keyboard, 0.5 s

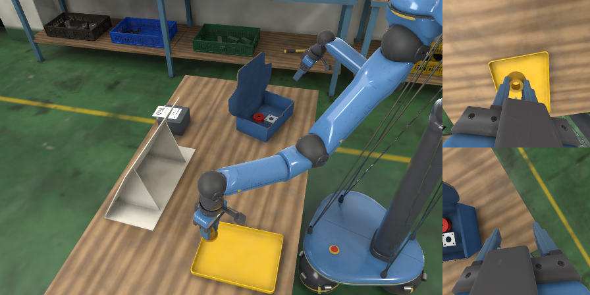R 343 905 1458, -34 91 25, 59 0 81, 69. L -70 894 591, -9 99 7, 59 0 81, 28. Base. Camera 1027, -3 69 73, 100 4 0

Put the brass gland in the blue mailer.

L> d38 r5 w109 j1 x28
